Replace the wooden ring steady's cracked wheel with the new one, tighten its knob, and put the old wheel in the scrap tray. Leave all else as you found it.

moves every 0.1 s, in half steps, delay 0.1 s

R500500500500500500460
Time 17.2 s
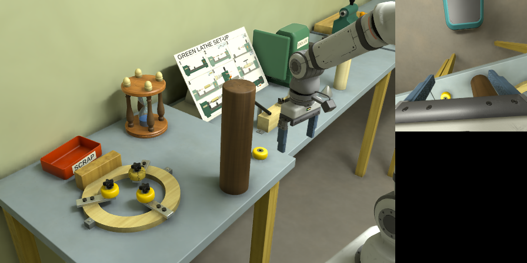C531 R568658493500600500421500438110e605551423

R491500489500506500460
R479502474500516500460
R463504458500526500500
R451506449500532500500
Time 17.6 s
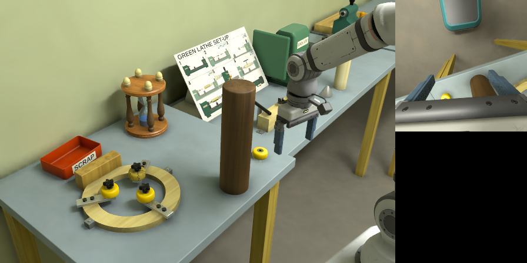C531 R564658488500600500415500447110e605550421

R443506448500534500500
R437506451498536501500
R435506455500536503460
R432508460500536503460
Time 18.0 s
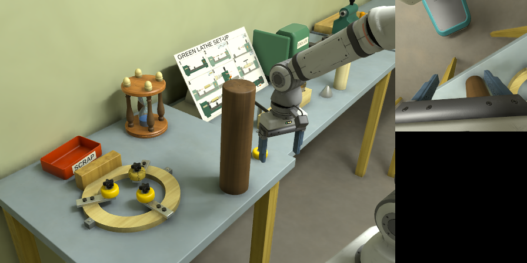C531 R553660478501600500405501468088e604550420

R430508467498536501460
R428508471498536501468
R436508477500532500500
R448506483500526500500
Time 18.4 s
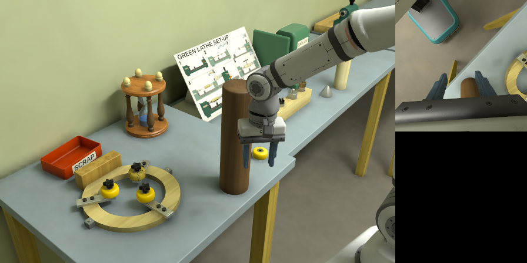C531 R538661471500600500400500494052e599551422

R467502491498516501500
hold
R497500500
R500500500501500502500
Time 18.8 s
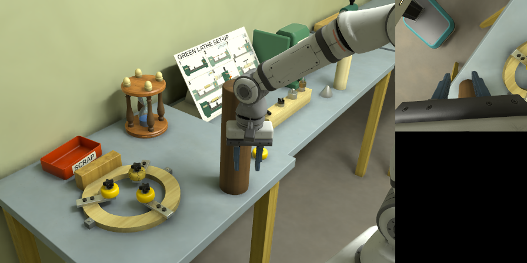C531 R532662469500600500400500504042e594552424

hold
hold
B502500502
B509500509
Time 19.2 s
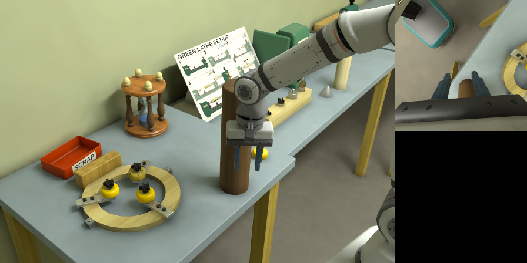C531 R532662469500600500400500504042e595552424

B517500519
B525501531
B532501542
R499500498 B539502551
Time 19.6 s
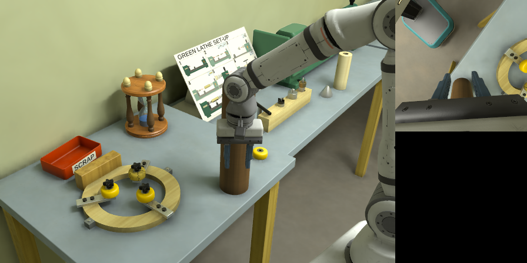C531 R524662472500600500400500500042e590552428

B545503559
B549503564
R500500500 B550504569
B550505571
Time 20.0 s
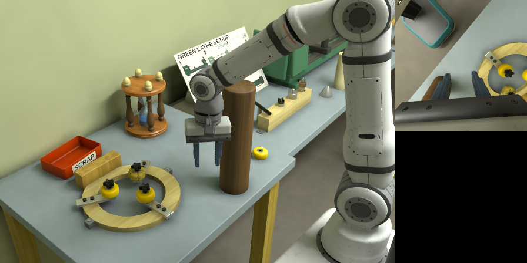C531 R504662475500600500401500488042e575552438

B549507568
B545507562
B540508553
B535510537
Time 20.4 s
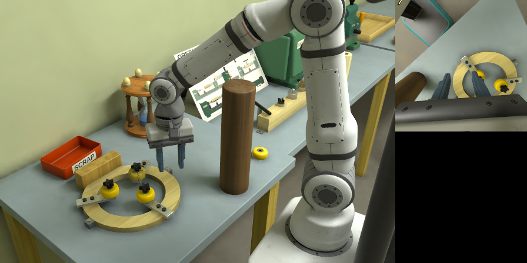C531 R481662470500600500405500470042e557552447

B527511522
B518511512
R507496502 B509512498
hold
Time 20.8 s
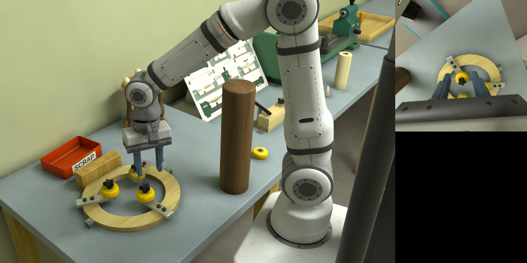C531 R469662467500600500407500462042e545552451

hold
hold
hold
hold
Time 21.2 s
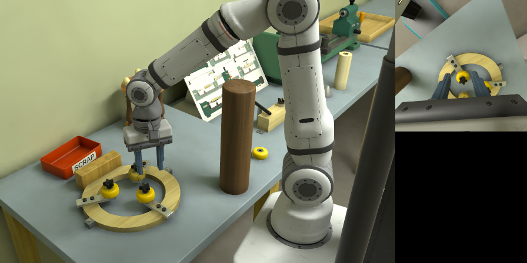C531 R470662468500600500407500463042e545552452

hold
R494504518500508500500 B500500500
R486510537500518500500
R480516555500526500500
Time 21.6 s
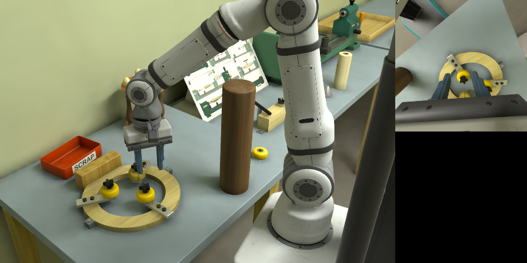C531 R469663470500600500406500467042e545552452

R473520565500530500500
R471524569500532500500
R476524569500534500500
R476524569500534500500
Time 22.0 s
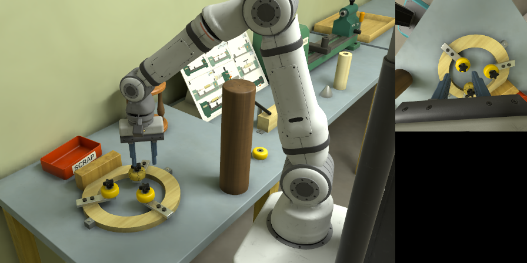C531 R464667484500600500401500489042e536554457

R473526568500534500500
R473530568500534500500
R476534566501532502500
R476536563503532500500
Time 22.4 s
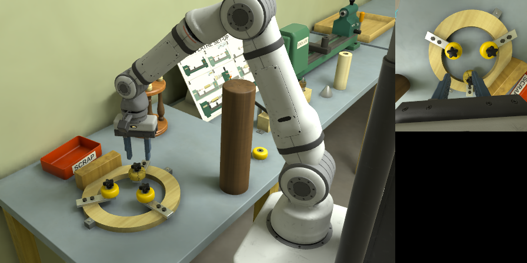C531 R458673499500600499401500514042e527559466

R478536559502532499500
R481532546500526500500
R488526533501518502500
R495514517
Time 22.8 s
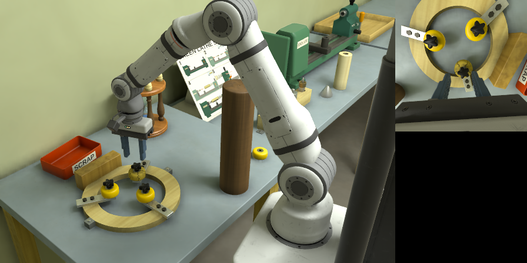C531 R453681510500600499406501535042e518565474

hold
R500498500500500500500
hold
R502502499
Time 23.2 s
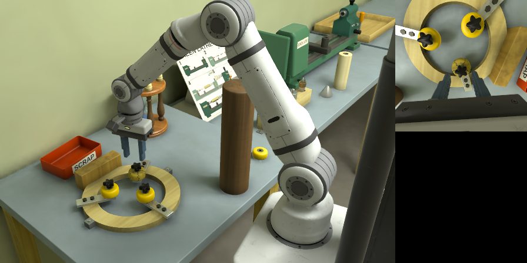C531 R453682511500600500407500537042e517566475

R503514503
R506528508500502500500
R505536506
R501538502500502500500
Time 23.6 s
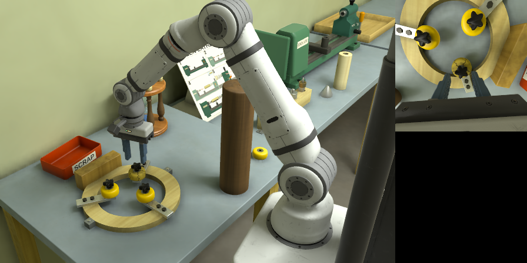C531 R454686512500600500407500538042e516567476

R500536500
R500532500
R500518500
hold
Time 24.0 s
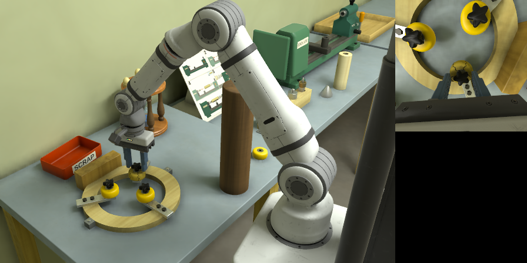C531 R454693513500600500408500538042e512570479

hold
R502498499500500500460
R500500500500500500460
R500500500500500500460
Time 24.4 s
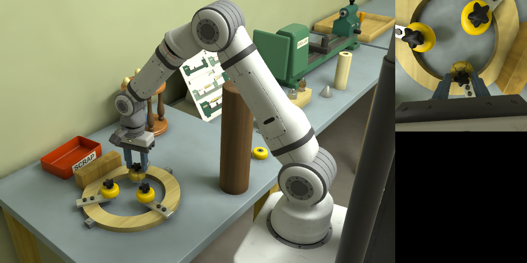C531 R454693512500600500408500538037e512571479

R500500500500500500468
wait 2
R502500499500498500500
R502500499500486500500
R502500499500472500500
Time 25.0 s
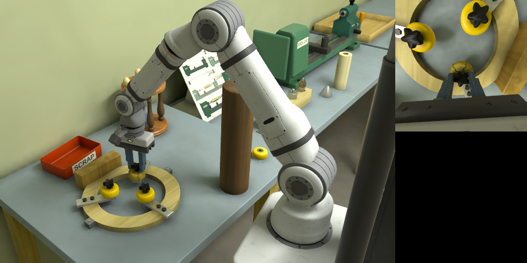C531 R453693512500600500407500538030e512571479

R502500499500454500500
R501500502500436500500
R501500502500416500500
R501500502500400500500
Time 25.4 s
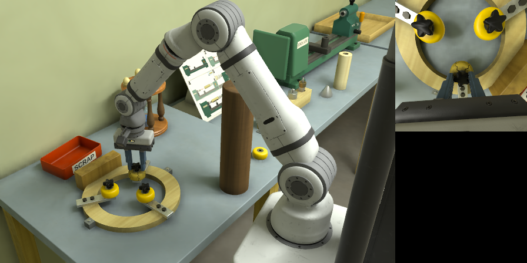C531 R453693513500600500400500508030e512571479

R501500502500392500500
R500500500500390500500
R500498500500392500500
R500498500500392500500
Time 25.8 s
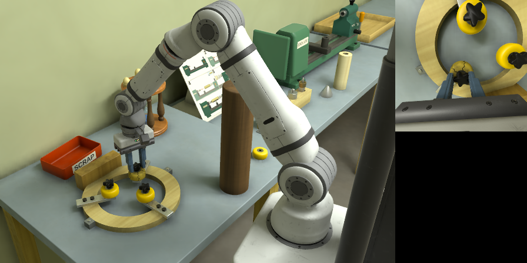C531 R453693513500600500423500436030e512571479

R500498500500392500500
R500498500500392500500
R500498500500390500500
R500498500500390500500
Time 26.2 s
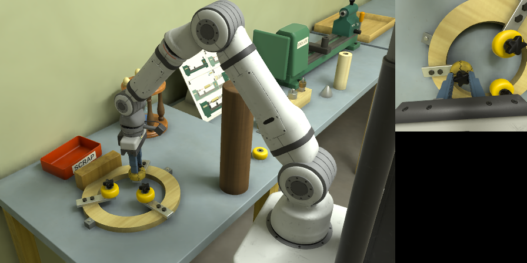C531 R453693513500600500492500400030e512571479

R500498500500392500500
R502498499500392500500
R502498499500392500500
R502498499500392500500
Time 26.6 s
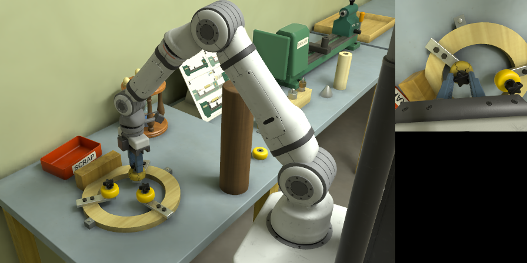C531 R453693513500600500566500425030e512571479

R502498499500390500500
R502498499500390500500
R502498499500392500500
R502498499500392500500
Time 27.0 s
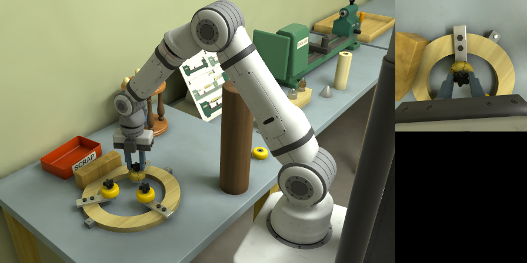C531 R453693512500600500600500496030e512571479

R502498499500392500500
R502498499500398500500
R502498499500436500500
R502498499500476500500
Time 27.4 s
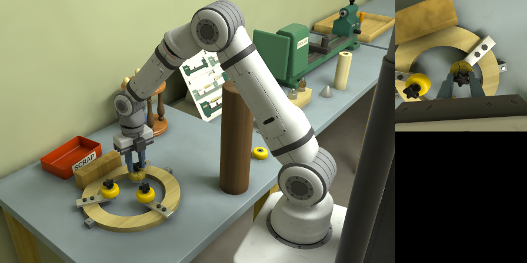C531 R453693512500600500574500568030e512571479

hold
hold
R502498499500502500513
R502498499500510500500
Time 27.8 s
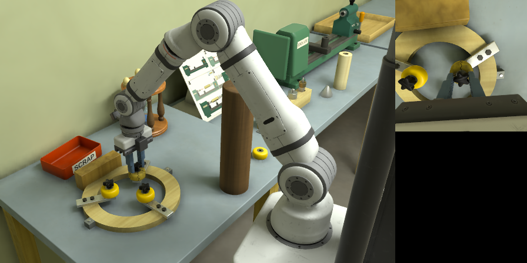C531 R453693512500600500566500575030e512571478

R502498499500548500500
R501498502500590500500
R500500503500610500500
R500502500500612500500
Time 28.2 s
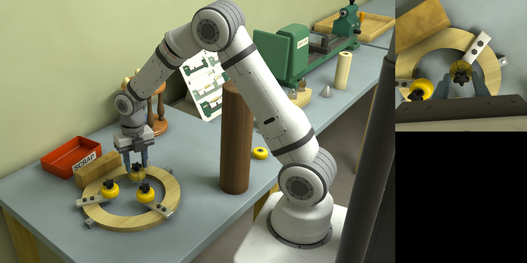C531 R453693512500600500592500539043e512570478

R500500500500612500500
R500498500500612500500
R501500502500612500500
R502500499500612500500
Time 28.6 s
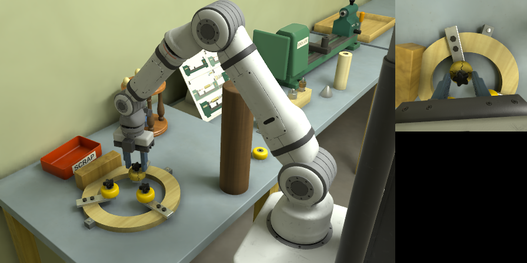C531 R453693513500600500591500458043e512571479

R502500499500612500500
R500498500500612500500
R500500500500614500500
R500500500498614501500
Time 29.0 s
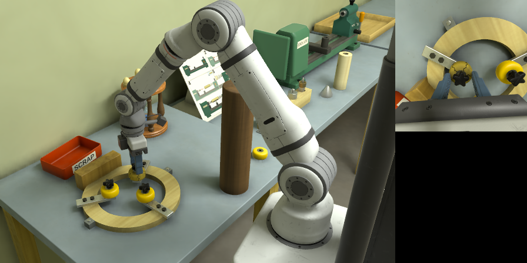C531 R453693512500600500531500405043e512570479

R500500500498612501500
R500498500500612500500
R500500500500612500500
R499500498500612500500
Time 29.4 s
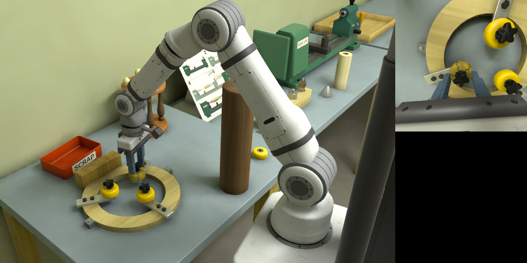C531 R453693512500600500450500413043e512570479

R500500500500612500500
R500498500500612500500
R500500500498614501500
R500500500498614501500
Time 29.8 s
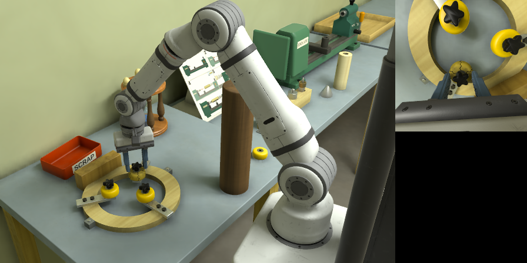C531 R453693512500600500402500479043e512570478

R500500500500612500500
R498498501500612500500
R500498500500612500500
R501500502500612500500
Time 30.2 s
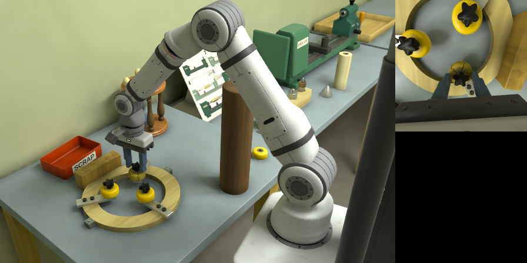C531 R453693513500600500419500558043e512571479

R501500502500612500500
R501500502498610501500
R502500499498592501500
R502500499500566500460
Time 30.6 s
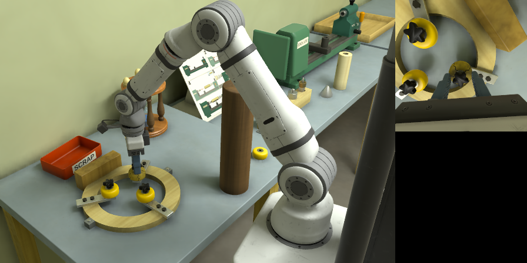C531 R453693513500600500486500599043e512571479

R500498500500538500460
R500498500500512500460
R500500500500478500463
R500500500500448500500
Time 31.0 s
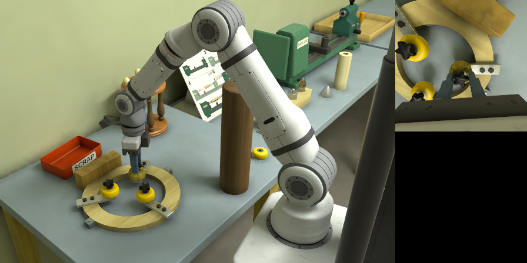C531 R453693513500600500507500600030e512570479

R500500500500418500500
R500500500502398499500
R500500500502390499500
R500500500500388500500
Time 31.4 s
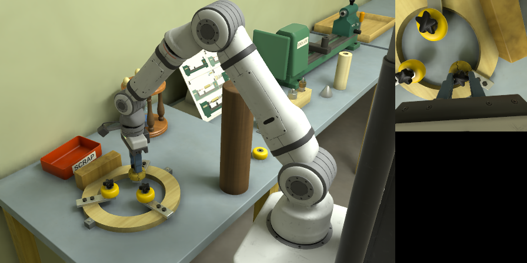C531 R453693513500600500447500585030e512571479

R500500500500386500500
R502500499500386500500
R502500499500386500500
R502500499500388500500
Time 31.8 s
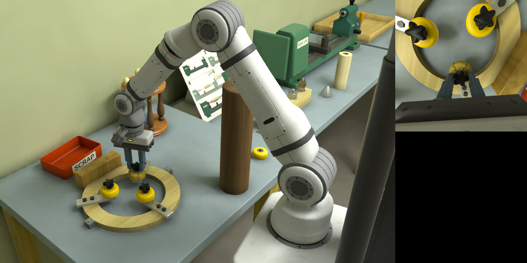C531 R453693513500600500401500517030e512571479

R502500499500388500500
R502500499500386500500
R502500499500386500500
R502500499500388500500
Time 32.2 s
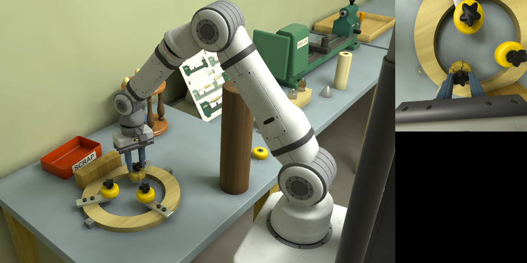C531 R453693512500600500421500438030e512571479

R502500499500388500500
R502500499500386500500
R502500499500386500500
R503500500500386500500
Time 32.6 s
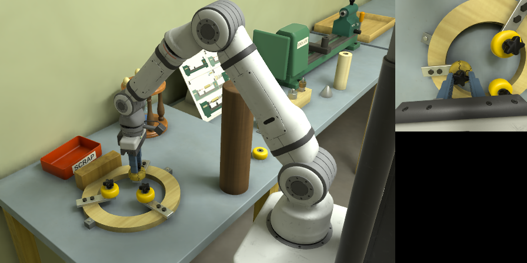C531 R453693512500600500493500400030e512570478

R503500500500388500500
R503500500500388500500
R503500500500386500500
R501500502500386500500
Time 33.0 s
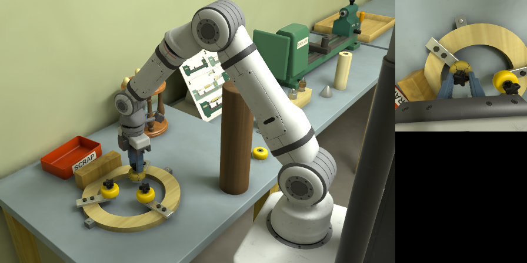C531 R453693512500600500569500428030e512570478

R501500502500388500500
R501500502500388500500
R501500502500386500500
R501500502500386500500
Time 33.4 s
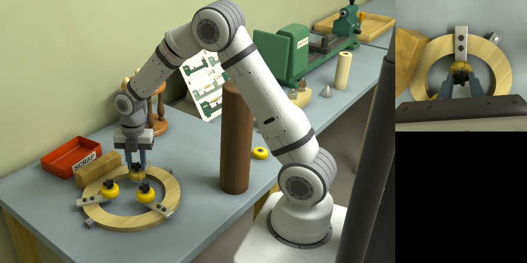C531 R453692512500600500600500503030e512570479

R500500500500388500500
R500500500500396500500
R500500500500432500500
hold
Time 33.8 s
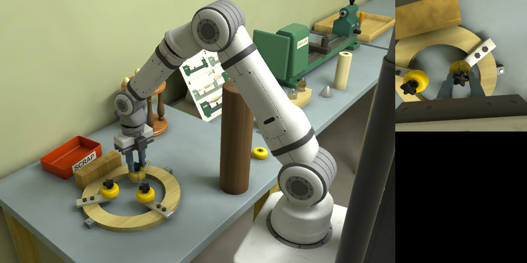C531 R453692513500600500570500572030e512570479

hold
hold
R500500500498502501513
R500500500498510501500
R500500500500548500500
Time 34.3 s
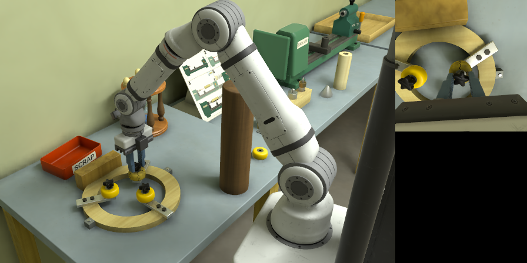C531 R453692513500600500567500575030e512570479

R502500499500590500500
R502500499500610500500
R500498500500612500500
R499498498500612500500
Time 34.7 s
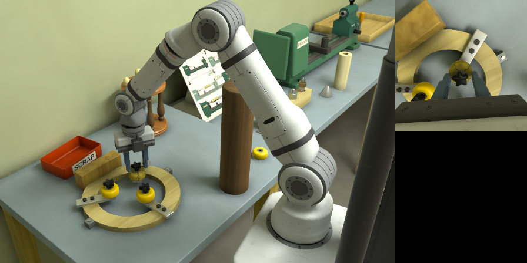C531 R454693513500600500596500529043e512570479

R499500498500612500500
R500500500500614500500
R500500500500614500500
R500500500500612500500
